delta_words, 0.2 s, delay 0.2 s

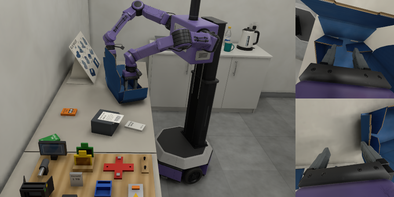R -219 706 1770, 12 96 -25, 40 -28 -87, 94. L -68 710 1433, -1 100 0, -91 -1 -41, 51. Base. Camera 793, 3 47 88, 100 -6 0

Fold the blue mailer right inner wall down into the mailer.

R right 23 down 19 near 54 tipnear 10 tipright 4 open 1 L right 2 down 11 near 2 tipright 1 open 1 B500500500
